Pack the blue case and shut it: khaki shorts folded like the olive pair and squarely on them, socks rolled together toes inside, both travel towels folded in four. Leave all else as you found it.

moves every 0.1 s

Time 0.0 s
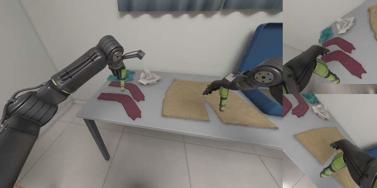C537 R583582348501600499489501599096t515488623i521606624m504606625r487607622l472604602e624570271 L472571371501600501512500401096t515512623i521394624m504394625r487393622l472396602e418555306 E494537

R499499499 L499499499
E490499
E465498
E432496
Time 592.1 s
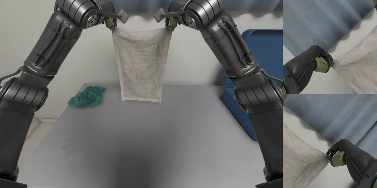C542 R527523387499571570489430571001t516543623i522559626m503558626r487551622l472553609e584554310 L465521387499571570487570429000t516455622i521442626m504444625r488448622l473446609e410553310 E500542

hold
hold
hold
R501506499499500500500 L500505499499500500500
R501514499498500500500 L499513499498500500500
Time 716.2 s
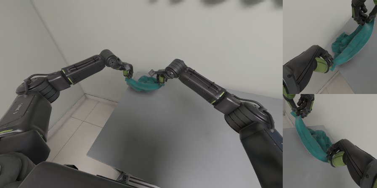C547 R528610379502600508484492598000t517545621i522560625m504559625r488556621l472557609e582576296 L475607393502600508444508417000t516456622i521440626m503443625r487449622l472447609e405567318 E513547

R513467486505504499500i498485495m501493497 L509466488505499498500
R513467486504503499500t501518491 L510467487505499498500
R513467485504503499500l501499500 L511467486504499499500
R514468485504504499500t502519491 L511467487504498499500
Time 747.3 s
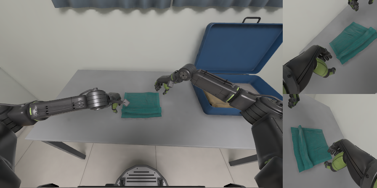C548 R529624370499600499429500570035t514522624i521572625m504572625r487573622l473574609e599575299 L462623339500600500491500400036t515479624i521428625m504427625r487427622l473425609e386575290 E500548

R496503495501505500500 L503506511500501500500
R494509493500509500500 L507511520500503500500t501497500i500501500r500501500l500501500
R492515491499514500500 L510517527500504499500t501492499i500503500m500502500
R491521490500516500500r500501500l500501500 L511522529500505499500t500497500i500501500m500501500r500502500
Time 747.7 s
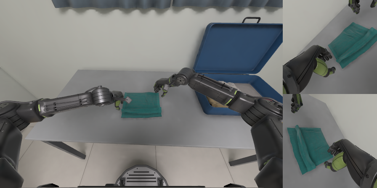C548 R527628368500600500439500579035t514522624i521572625m504572625r487573622l473574609e599577298 L465628347500600500487500401032t515475624i521429625m504428625r487428622l472426609e390576293 E500548

R490524490500517499500 L510524527500505500500t500492498i500504499m500503499r500501500
R491526491500517499500 L509526523501505500500t500503500i500501500m500501500r500501500l500501500
R492529493500517500500e489517500 L509528520501505500500t500504501i500500501
R494533494500516500500 L508530517501504500500i500499501m500500501r500501500l500501500
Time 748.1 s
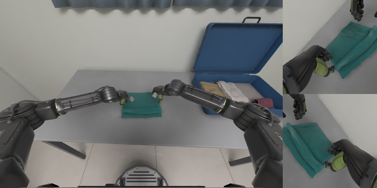C548 R523638364500600500457500590036t514522624i521572625m504572625r487573622l473575609e595585297 L468638357500600500481500402027t515473623i521431625m504430625r487429622l472427609e397581297 E500548

R495536495500513500500 L508531514501503499500e516512505
R496534496500509500500 L506529510
R498527498500505500500 L504523505
R499518498501502500500 L502514502500500500500
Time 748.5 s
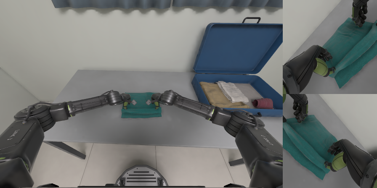C548 R521653363500600500473500596036t514522624i521572625m504572625r487573622l473575609e591593296 L471652363501600500477500403031t515476625i521430626m504430625r487430622l472427609e402587298 E500548

R500507498501501500500 L501505500
hold
hold
R500499500
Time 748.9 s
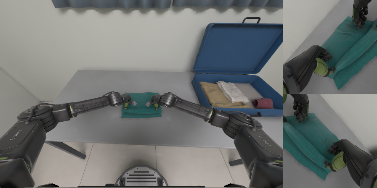C548 R521656363500600500474500597036t514522624i521572625m504572625r487573622l473575609e590594295 L472654363501600500477500403031t515476625i521430626m504430625r487430622l472427609e403587298 E500548

hold
hold
hold
R500504499 L500504499
R500509499 L500510500
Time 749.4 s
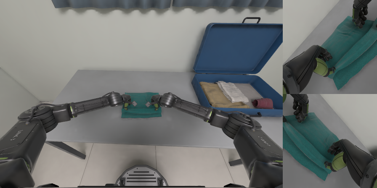C548 R521657363500600501474500597036t514522624i521572625m504572625r487573622l473575609e590595295 L472655363501600500477500403031t515476625i521430626m504430625r487430622l472427609e403588298 E500548

R500512499 L500512500
R500511499 L500511500
R501507499 L500506499
R500501499
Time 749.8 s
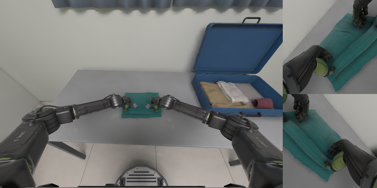C548 R521662363500600500474500597035t514522624i521572625m504572625r487573622l473575609e589597295 L472660364501600500477500403031t515476625i521430626m504430625r487430622l472427609e405590298 E500548

hold
L500500499
R500499499
R500500499 L500500499
R500501499 L500500499
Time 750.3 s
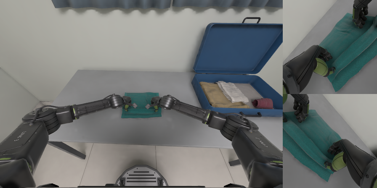C548 R521662363500600500474500597035t514522624i521572625m504572625r487573622l473575609e589597295 L472660364501600500477500403031t515476625i521430626m504430625r487430622l472427609e405590298 E500548

R500501499
R500501499 L500500499
R500501499t501499500
R500501499 L500501499
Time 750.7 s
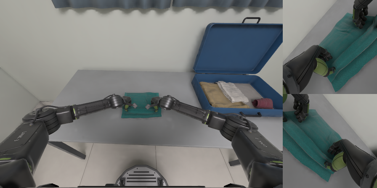C548 R521663363500600501474500597035t514522624i521572625m504572625r487573622l473575609e588597295 L472660364501600500477500403031t515476625i521430626m504430625r487430622l472427609e405590298 E500548

R500501499i500501500m500501500
R500501499
Rt501499501
hold
Rm500501501
Lt500500499i500500499
Rt501497501i500503501m500503501r500501500l500501500 Lt500502499i500498499m500499499r500498500l500499500
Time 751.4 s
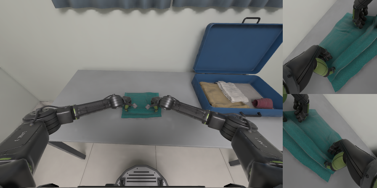C548 R521663363500600501474499597036t515521625i521572625m504572625r487573622l473575609e588597295 L472661364501600500477500403031t515476624i521430625m504430625r487430622l472427609e405591298 E500548

R500501498t501497500 L500500498m500498500
Rt501495500i500504500m500505500r500502500l500503500 L500500497501500500500t500504500i501496500m500496500r500497500l500497500
R500501497i500504500m500505501l500502500 L500500497i501496500
R500501497t501494500i500505500m500506500r500503500l500503500 L500500497501500500500t500506500i500495500m501495500r500497500l500496500
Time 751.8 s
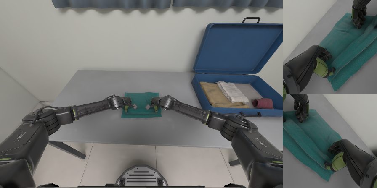C548 R521663363500600501474499597042t515519625i521576626m504576625r487575622l472578609e588597295 L472661363501600501477501403037t515479624i522426625m504427625r487426622l472424609e405591297 E500548

R501501497t500495500 L500500497501500500500t500506501i500496501
R501501497t500494500i500505500m500506500r500503500l500502500 L500500497501500500500t500507501i500495501m500494500r500497500l500497500
R500501497t500494500 L500500497i500496501
R500501497t500493500i501505500m501505501r500502500l500502500 L500500497t501506500i500495500m500494500r500497500l500497500
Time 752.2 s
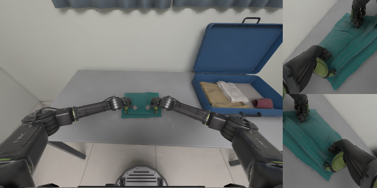C548 R521663362500600501474499597050t515514624i521580625m504580625r487579622l472580609e589597294 L472661362501600502477502403047t515484624i521422626m504421625r487423622l472421609e404591297 E500548

R500501497l500502500 L500500497i500495500m500496501
R501501497t500494500i500504500m500504501r500502500l500503500 L500500497t501507500i500494500m500495501r500496500l500497500
R501501496m500503500 L500500497
Rt500495500i500503500m500504500r500503500l500502500 L500501497t500506500i500495499m500495500r500496500l500497500
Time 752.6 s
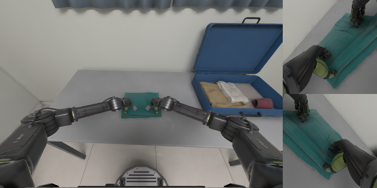C548 R521663361500600501474499597058t515511624i521583625m504583626r487581622l472583609e589597294 L472661361501600502477502403057t516489624i521417625m504417625r487419622l472418609e404592296 E500548

R500502497 L500501497
R500501497t500495500i500503500m500503500r500503500l500502500 L500500497t499506500i500495500m500496500r500497500l500497500
R500501497 L500500497t499505500
R500501497
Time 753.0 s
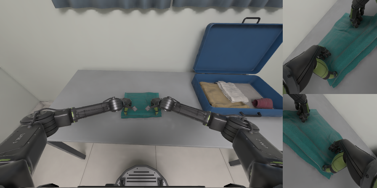C548 R521663361500600501474499597062t516508624i521585625m504585625r487583622l472585609e589598294 L472661361501600502477502403064t516493624i521413625m504414625r487416622l472414609e403592296 E500548

Rt499504500i500498500m500499500r500496500l500496500 L500501498t499500500i500500501r500503500l501503500
Rt500513499i500493500m500496500 Lt500489500i500506500m500503500
Rt501522497i500489499m500494499 Lt501479498i500512499m500506499
Rt501521497i500489499m500493499r500497500l500498500 Lt501471495i500515498m500508499
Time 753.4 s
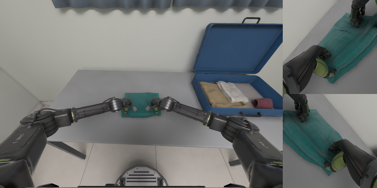C548 R521663361500600501474499597040t516524623i521578625m504581625r487580622l472581609e589598294 L472661360501600502477502403044t516479624i521421625m504418624r487419622l473417609e403592296 E500548

Rt500511498i500492499m500493499r500495500l500495500 Lt501480496i500512499m500509499r500505500l500504500
Rt499502500i500495500m500494500r500493500l500493500 Lt500493499m500508500r500509500l500508500
Rt499497501r500493500l500493500 Lt499503501r500509500l500509500
Rt499496502m500497501r500494500l500495500 Lt499505502m500504500r500508500l500508500
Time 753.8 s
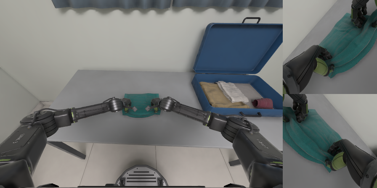C548 R521663360500600501474499597029t516529622i521572625m504575624r487572622l472573609e589598293 L472661360501600502477502403024t516467622i521429624m504426624r487428622l473426609e403592296 E500548

Rt500496502 Lt499505502i500501501m500503501
R501501498t500496501r500497500l500498500 Lt500505502i500500501r500503500l500503500
Rm500498500r500497500l500497500 Lt500504501r500502500l500502500
Li500501500m500502500r500503500l500503500
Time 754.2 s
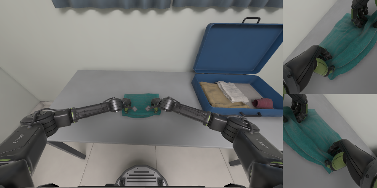C548 R521663360500600501474499597031t516526624i521572625m504574625r487568622l472571609e589598293 L472661360501600502477502403027t515471623i521430625m504428625r487432622l473430609e403592296 E500548

hold
Lt500502501
Lt500503501
Rt500498500
Lt500502500r500501500
Rt500498501i500500501
R500499498t500498501r500501500l501501500 L500499498
R500497498t499497501i500501500r500503500l500503500 L500496498t500503501i500499500r500497500l500497500
R501492499t500496501r500505500l500505500 L500491499t500503501r500495500l500495500
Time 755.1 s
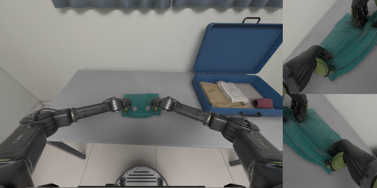C548 R521662360500600501474500597033t515524624i521572626m504573625r487569622l472570609e590598293 L472661360501600502477502403029t515474624i521430625m504429625r487434622l473432609e403592296 E500548

R501486499t500496500i500502500m500501500r500506500l500506500 L500486499t500505500i500497500m500498500r500493500l500493500
R501481499t500496500i500502500m500502500l500505500 L499481498t500504500i500497500m500497500r500494500l500494500
R502478499 L497478495i500498500r500497500l500497500
R503477499500498500500t500498500i500502500m500502500r500502500l500502500 L497477493t500503500i500497500m500497500r500497500l500497500
